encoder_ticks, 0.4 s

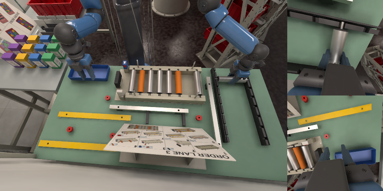R joints 20 -12 130 0 -106 0, 366 -320 186, 19 -7 -98, -34 -94 0, 40. L joints 29 31 45 0 -76 -139, 534 465 27, 0 0 -100, -94 35 0, 35. Torso joints 830. Base. Camera 816 -119 730, -43 7 -90, 27 96 -6
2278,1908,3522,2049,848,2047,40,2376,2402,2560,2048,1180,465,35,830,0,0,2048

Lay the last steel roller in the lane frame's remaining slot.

2280,1908,3522,2050,848,2045,40,2334,2305,2864,2047,975,663,25,830,0,0,2048
